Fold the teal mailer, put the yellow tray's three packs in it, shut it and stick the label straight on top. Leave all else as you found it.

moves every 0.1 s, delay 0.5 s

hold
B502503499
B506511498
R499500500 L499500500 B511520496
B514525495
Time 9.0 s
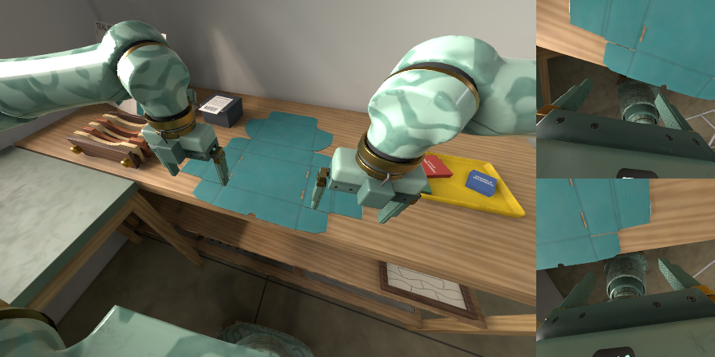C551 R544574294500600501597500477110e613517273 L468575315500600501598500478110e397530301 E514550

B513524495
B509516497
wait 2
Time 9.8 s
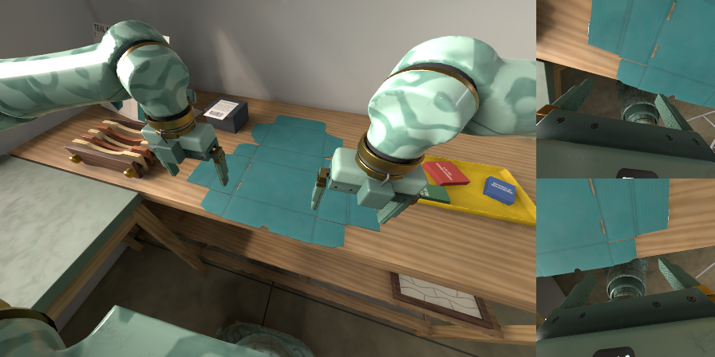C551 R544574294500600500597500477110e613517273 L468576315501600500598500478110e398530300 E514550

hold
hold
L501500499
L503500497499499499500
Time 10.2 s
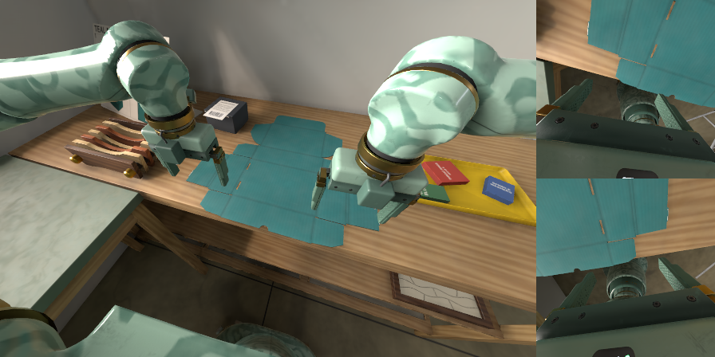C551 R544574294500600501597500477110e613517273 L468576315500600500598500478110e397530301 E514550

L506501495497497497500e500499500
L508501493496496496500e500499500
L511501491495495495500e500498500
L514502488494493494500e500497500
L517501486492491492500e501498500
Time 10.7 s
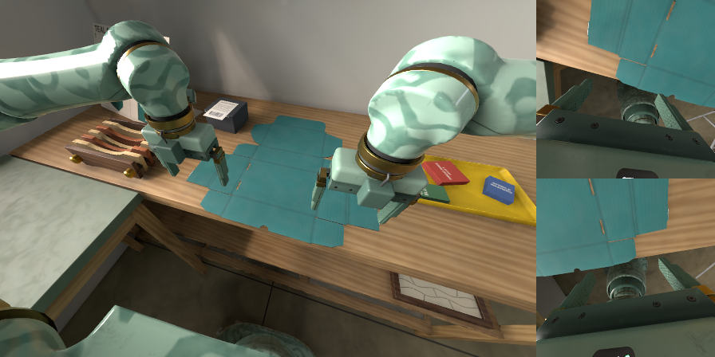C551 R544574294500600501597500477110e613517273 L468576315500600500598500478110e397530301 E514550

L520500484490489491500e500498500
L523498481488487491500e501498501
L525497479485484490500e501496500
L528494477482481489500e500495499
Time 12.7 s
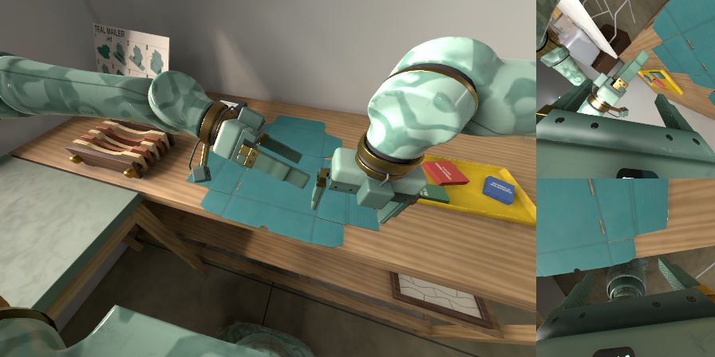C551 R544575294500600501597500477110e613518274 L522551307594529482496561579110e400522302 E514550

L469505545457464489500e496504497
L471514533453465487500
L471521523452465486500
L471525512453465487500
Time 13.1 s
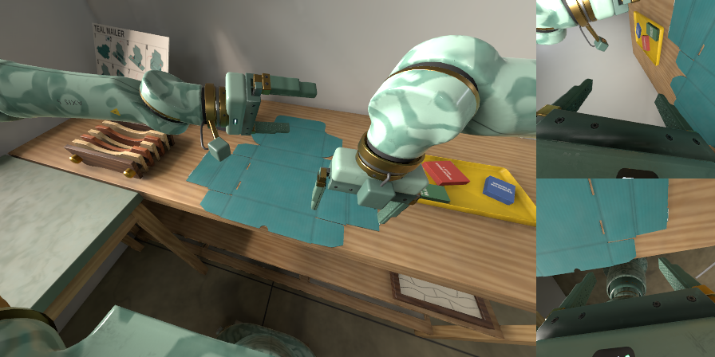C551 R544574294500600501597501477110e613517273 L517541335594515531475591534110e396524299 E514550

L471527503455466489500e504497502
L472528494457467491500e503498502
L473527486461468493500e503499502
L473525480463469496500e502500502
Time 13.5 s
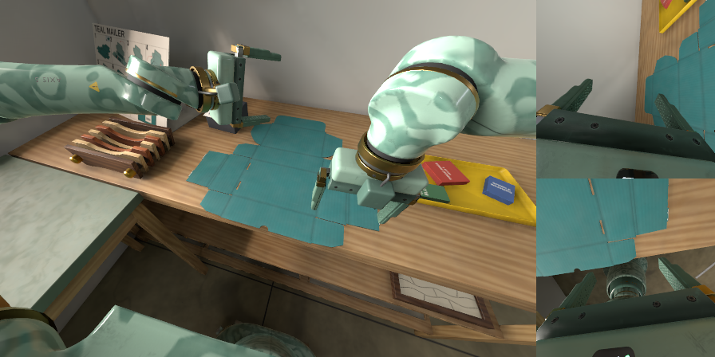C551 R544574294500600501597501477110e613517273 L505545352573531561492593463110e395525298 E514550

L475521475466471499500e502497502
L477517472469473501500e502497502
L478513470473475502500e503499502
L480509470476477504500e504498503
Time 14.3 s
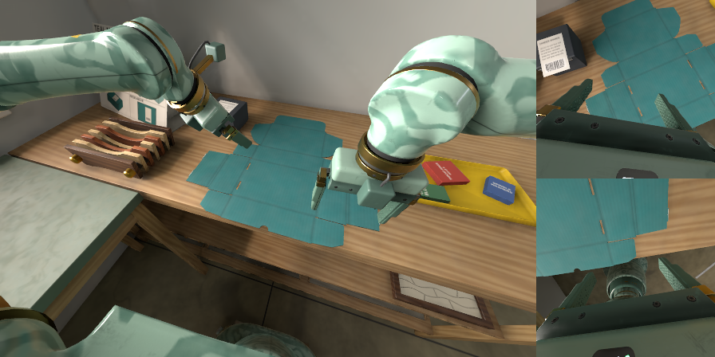C551 R544575294500600501597501477110e613517273 L482565342530585543569512429110e396524299 E514550

L488498479488489506500e501498501
L489498482490490506500e501498501
L490496484492492505500e502499501
L492496487493494504500e501500501
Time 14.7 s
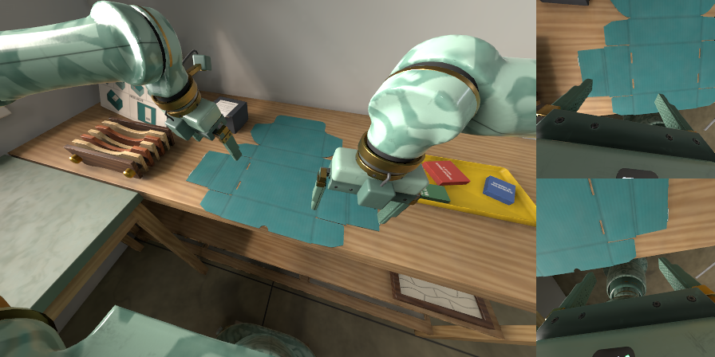C551 R544574294500600501597501477110e613517273 L475568329515596522587498450110e397523299 E514550

L494497490495496503500e502500501
L496498493496497503500e500500501
L497498495
L499499498499499501500
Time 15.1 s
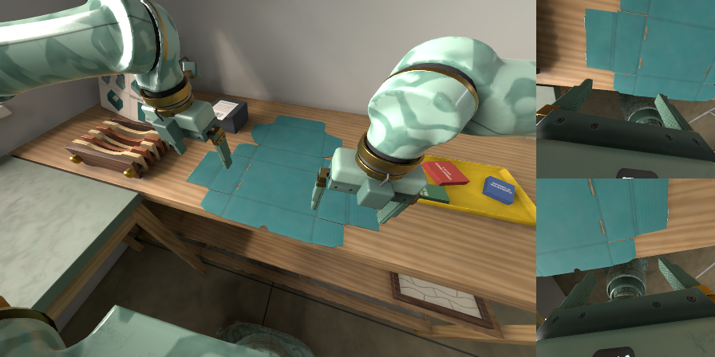C551 R544575294500600501597501477110e613517273 L470567321505600507594498466110e397523300 E514550

hold
hold
hold
hold
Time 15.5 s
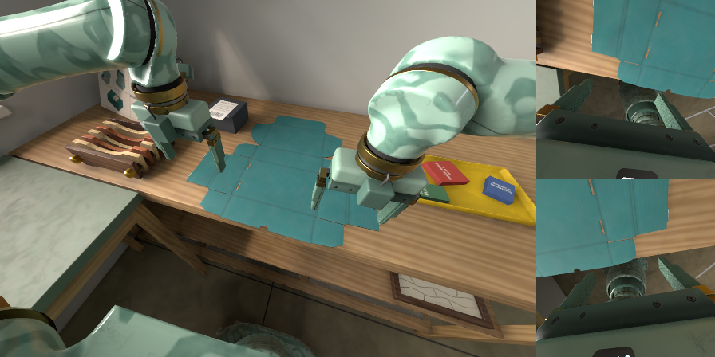C551 R544574294500600501597501477110e613517273 L467566317500600501596500471110e398522300 E514550

R498500498499501501500
R495501497498502502500e501500500
R492501495497503504500
R489501492496505506500e500501500
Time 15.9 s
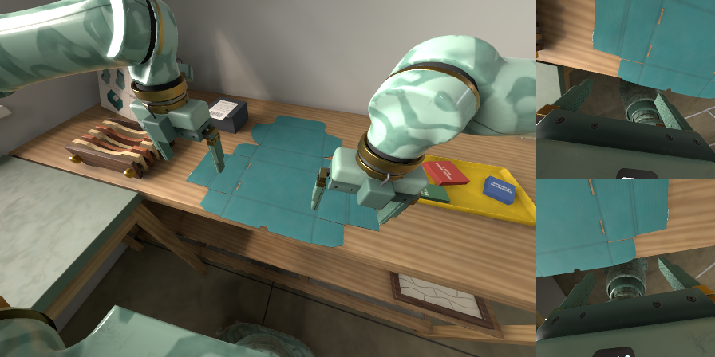C551 R544574294500600501597501477110e613517273 L467566317500600500596500472110e398522300 E514550

R485501490494507508500e500500500
R482500488492509509500e500500500
R477499486490511511500e500503501
R474498484488513513500e502504500
R471495483486516514500e501502500
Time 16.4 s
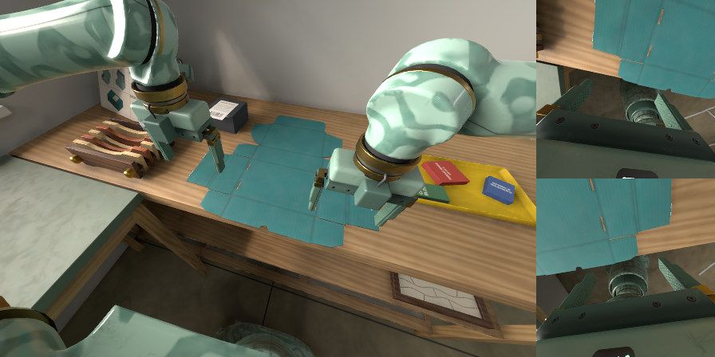C551 R541575293495600497596504474110e613518274 L467566317500600500596500472110e398522300 E514550

R468491483484519515500e501503500
R465487484481521516500e502505500
R463482486477524516500e501506501
R461477489474527516500e501505501
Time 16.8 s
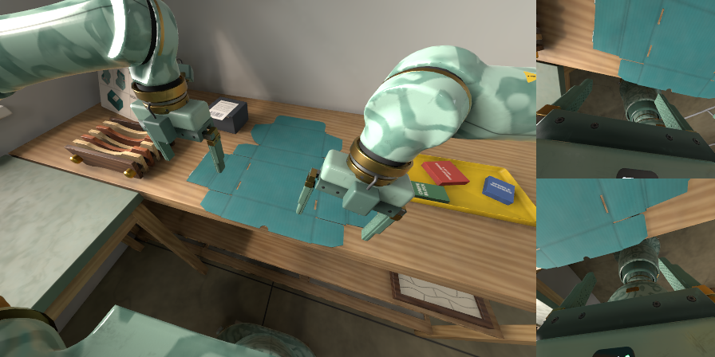C551 R533575288480597486590513459110e612519274 L467566317500600500596500472110e398522300 E514550

R461473494470530516500e500505501
R462470501467532516500e502506500
R464467510463534516500e503507500
R467466520459537515500e503507500
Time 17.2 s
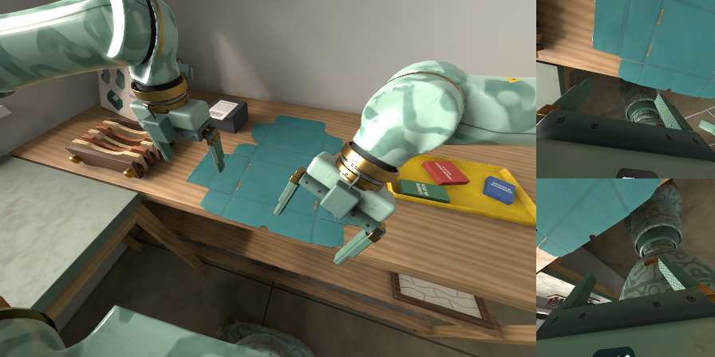C551 R519571281454584472571517432110e612520274 L467566317500600500596500472110e398522300 E514550

R473467531456538514500e500507501
R479471540453539513500e501508501
R487480548450540512500e501508501
R496489555448541512500
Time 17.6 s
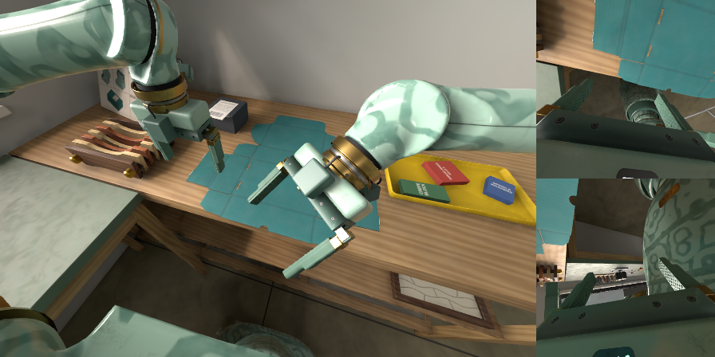C551 R503560279424557468533491406110e612521275 L467566317500600500596500472110e398522300 E514550

R505499560447542512500
R513506559446541512500
R520511554446541512500
R525511546448540513500
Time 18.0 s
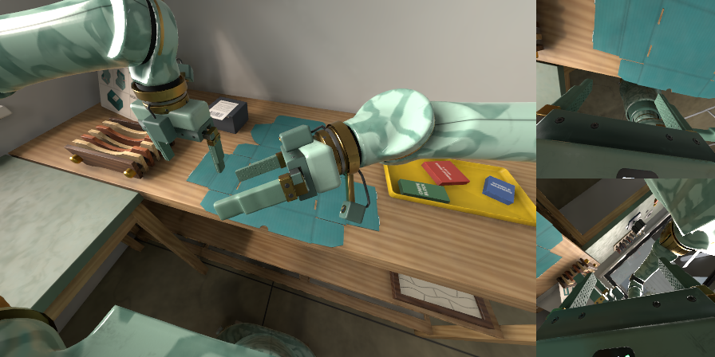C551 R492547293404525490491433426110e612524276 L467566317500600500596500472110e398522300 E514550

R528511538449539515500
R531512528451538516500
R532514518453537515500
R532517509455537513500e500492498
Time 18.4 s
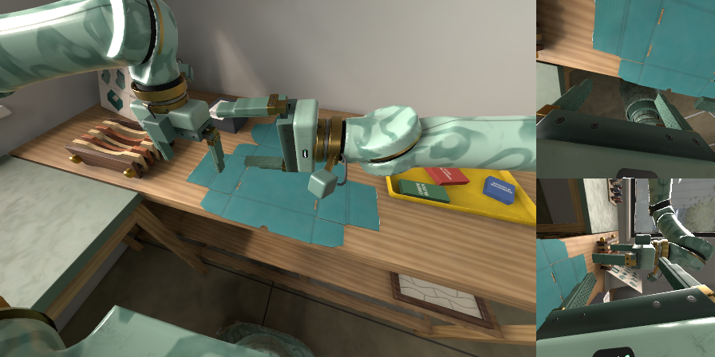C551 R495547317407518532483402506110e612525276 L467566317500600500596500472110e398522300 E514550

R531520499457537512500e499493499
R530521490460536510500e499493499
R529520483463534508500e500492498
R527517477466532505500e498492499
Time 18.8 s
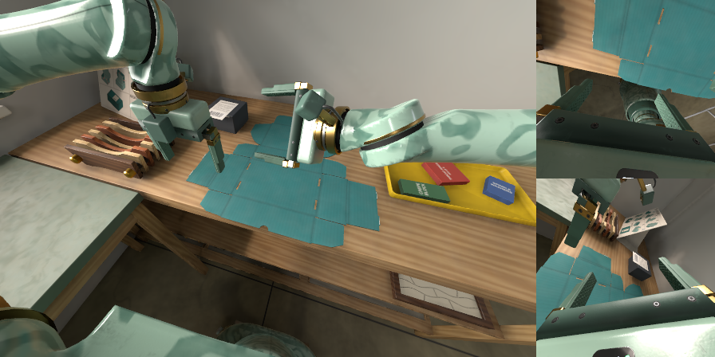C551 R507552332428535560525433570110e613523275 L467566317500600500596500472110e398522300 E514550

R526514472467531503500e499493499
R524511469470529501500e499493499
R522509467473527499500e499493499
R520505467476524498500e500493498
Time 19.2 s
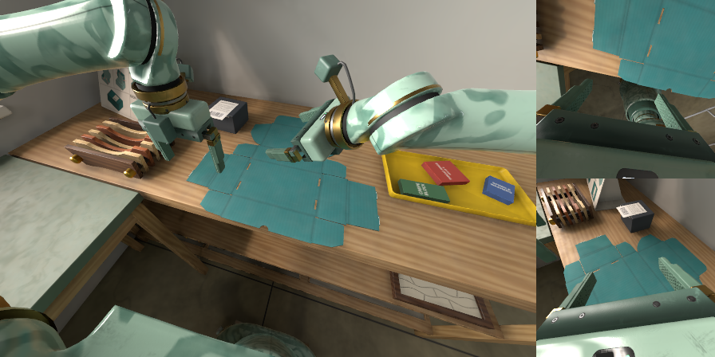C551 R520561331453564561571487569110e613521274 L467566317500600500596500472110e398522300 E514550

R519502467478522497500e500494498
R517500469481519496500e499496499
R515498471483517495500e498496500
R514496474486514495500e499496499
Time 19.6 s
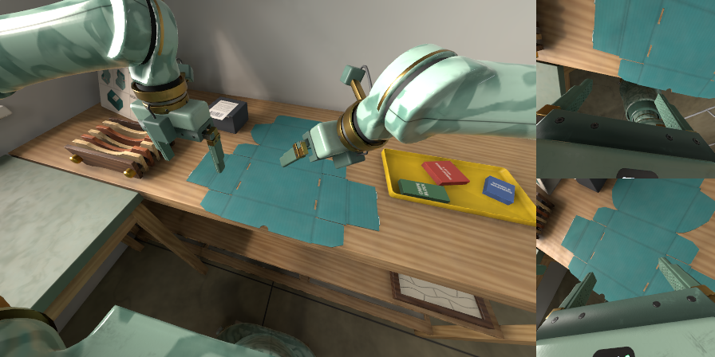C551 R530567320473586542594514531110e613518273 L467566317500600500596500472110e398522300 E514550

R512495477488512495500e499495499
R510495480490510495500e498496500 L500499499
R508495484492508496500e499498500
R507496487493506496500e500499500
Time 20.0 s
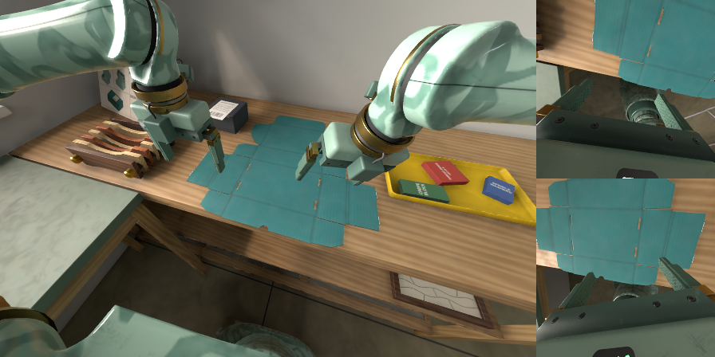C551 R538568307487597521599514496110e613516273 L467566317500600500596500472110e398522300 E514550

R505497490495505497500e500499500
R503497493497503498500e499498500
R502498495
hold
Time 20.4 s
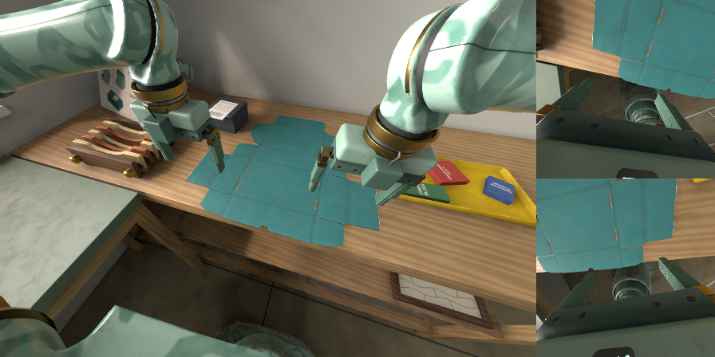C551 R543566298496600506597505478110e613515272 L467566317500600500596500472110e398522300 E514550

hold
hold
R505517498500501500466 L493516501500500500466
R512534496500501500460 L487533503500500500460
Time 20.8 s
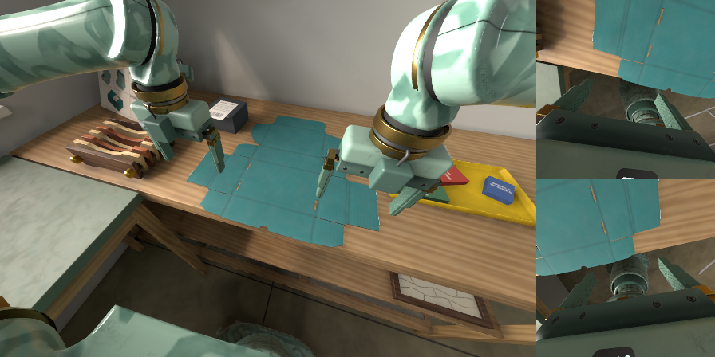C551 R545565294500600500596500472110e613514272 L467566317500600500596500472110e398522300 E514550

R515541495499500500460 L485541504500500500460
R514539495500500500460 L486540504500500500460
R514539495500500500460e513533493 L485539503500500500460
R513540495500500500466e512535492 L486539503500500499468
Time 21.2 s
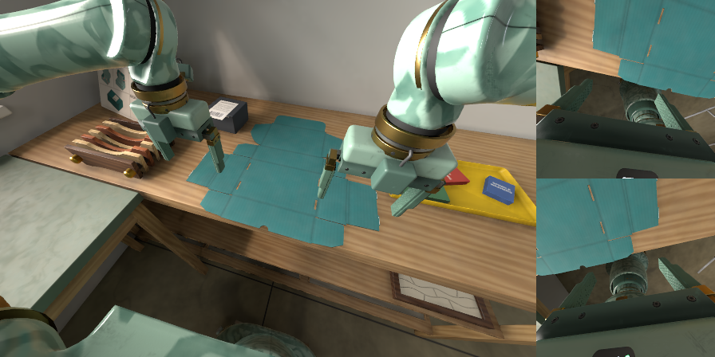C551 R546568294500600500596500471102e614516272 L466568317500600500596500472099e397524300 E514550

R510536497 L490536503
R505530498 L494530501501500500500
R502525499 L498524500
R500518499 L500518500
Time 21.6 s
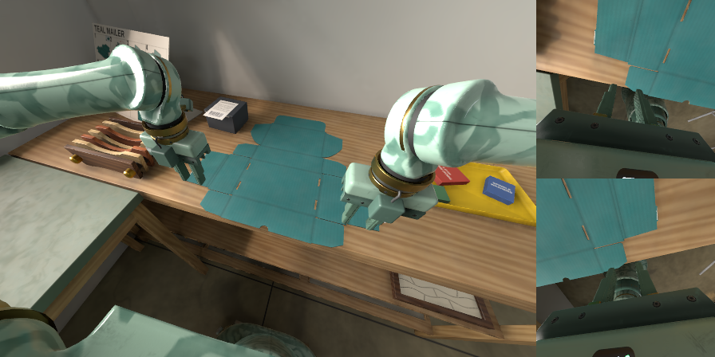C551 R552585292500600500596500471022e620529269 L460586319500600499596500472019e391534296 E514550

R500509500 L500509500
R500503500
hold
hold
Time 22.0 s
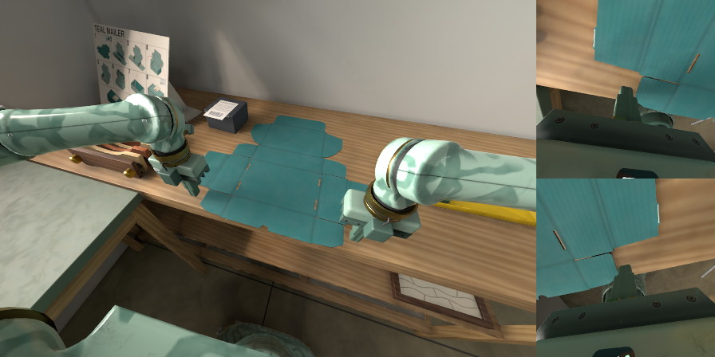C551 R555599291500600499596500471000e622540268 L457600320500600500596500472000e389541293 E514550

R496502501 L504503498
R493501502499499500500 L508501496
R491501503 L510501496
R493501502 L508501497
R495501501
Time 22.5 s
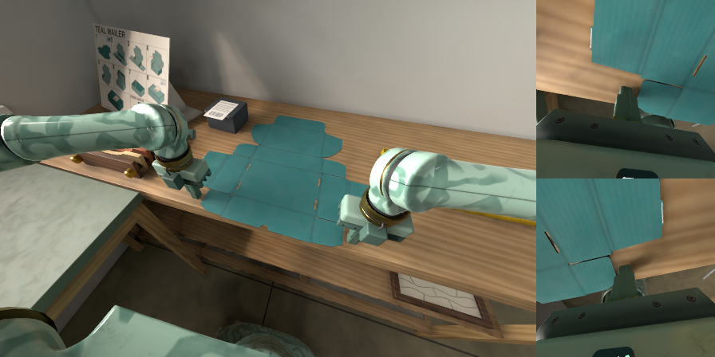C551 R555601291500600500596500471000e622541268 L457601320500600501596500472000e389542294 E514550

R497500501 L503500499
R498498501 L503498499
R498495501 L503495499
R497491500 L503491498
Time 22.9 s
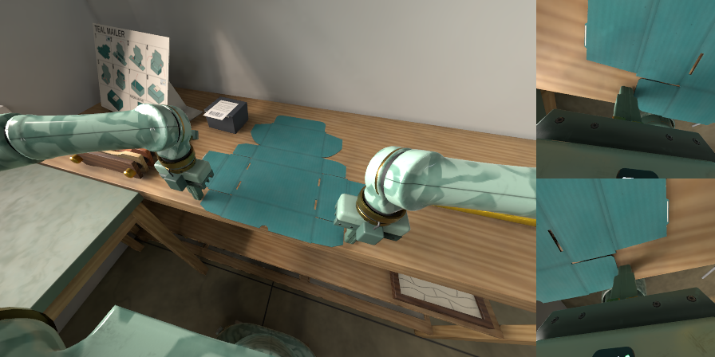C551 R553601291501600499596499472000e620541270 L459601319500600500596500472000e391541296 E514550

R496488500 L504488498
R495487501 L505487498499501499500
R495486501 L505486498
R494487501 L506487497
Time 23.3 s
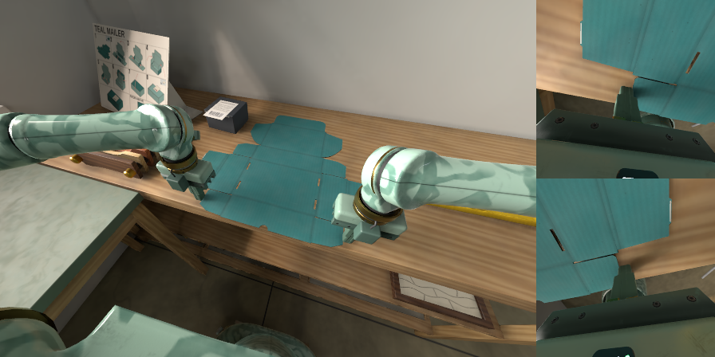C551 R553601291501600499596499472000e620540270 L460600319499600500596501472000e391541296 E514550

R493488501 L507488496
R495492501 L506492497
hold
hold
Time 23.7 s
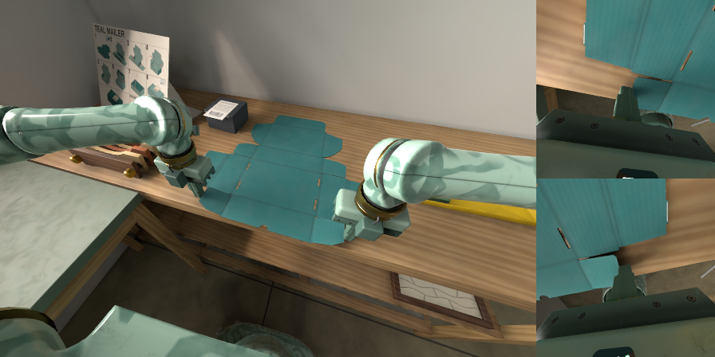C551 R552596292501600499596499472000e619536271 L461596319499600500596501471000e392539296 E514550

R503509499 L497509500
R508518497e508519492 L492519502500500499500
R508521497 L492521502
R506516498 L495516501
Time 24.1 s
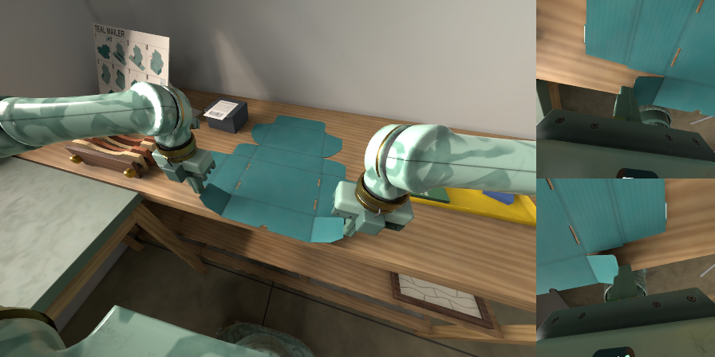C551 R550592292501600499596499472000e618534272 L462592318499600500596501471000e393537297 E514550

R500509499 L500508499
R494502501501500501500 L505501497500500499500
R493495502502500506500 L506496498498500494500
R495490501504500511500 L506491498497500489500
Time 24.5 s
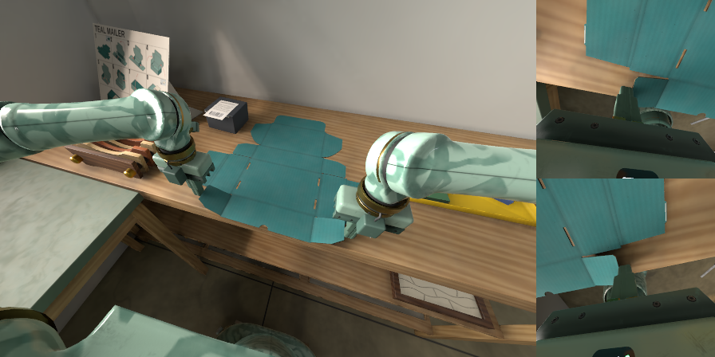C551 R553597291500600499596499472000e621540269 L460597319500600500596500471000e391540295 E514550

R494487501505500515500 L507488497495500485500
R492485501505500518500 L509486496494500482500
R489485503505500519500 L511485496494500481500
R487485504505500518500 L513484495495500483500
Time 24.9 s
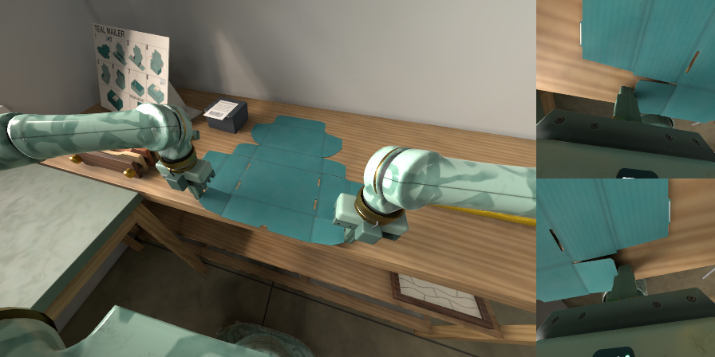C551 R552601292499600500596501472000e621542268 L460600318501600500596499471000e390541294 E514550

R484486505503500510500 L516485494497500490500
R481487505 L518486494
R477488506 L521488493500500500500
R476491507500500499500 L524490492500500501500
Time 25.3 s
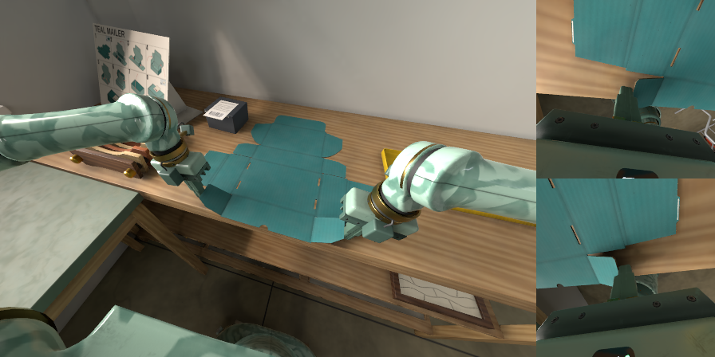C551 R550595292477597506593524472000e629546259 L463595318524597493593475472000e385541288 E514550

R477494507500500498500 L524494492500500502500
R479498506500500498500 L521498493501500502500
R478502506 L521502492
R477506506 L523506492
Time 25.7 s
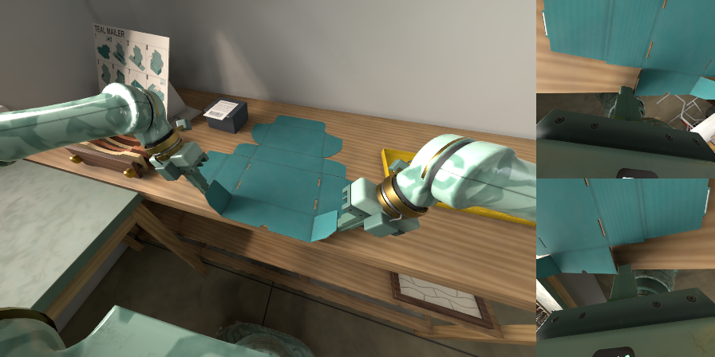C551 R542589294465593510589536473000e626545263 L470589316535593489589463473000e386541290 E514550

R478511506e481511515 L522511493
R481514505e483514511 L518514494
R486515504 L514515495
R490515502 L510515496
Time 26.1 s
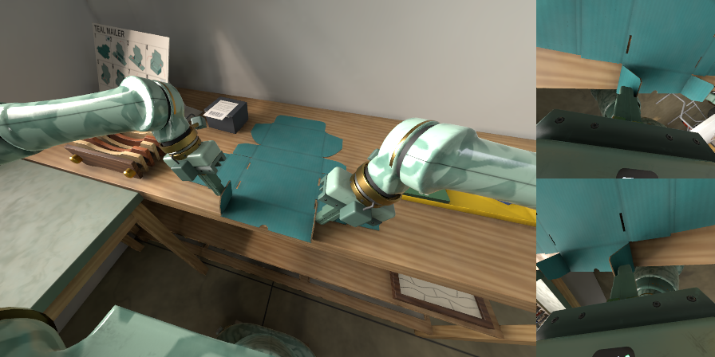C551 R533588297467594509590534473000e618543272 L480587313533594490590466473000e393541298 E514550

R494513501 L506513497
R496510501 L504510498
R498507500 L502506498
hold
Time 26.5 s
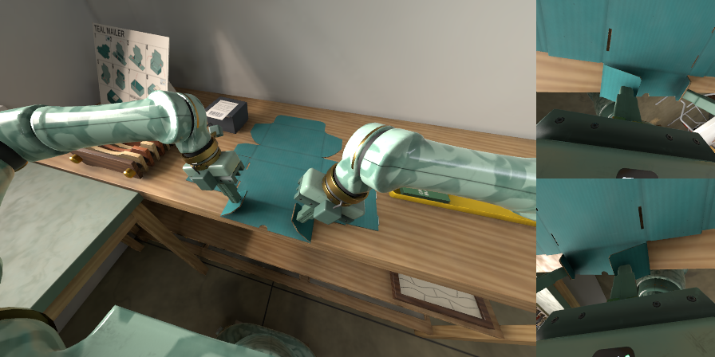C551 R524593300467594509590534473000e610548277 L488593310533594490590466473000e400544302 E514550

R503493498 L497493500
R507484497 L492484502
R514478496 L486478505
R520478493 L480478506
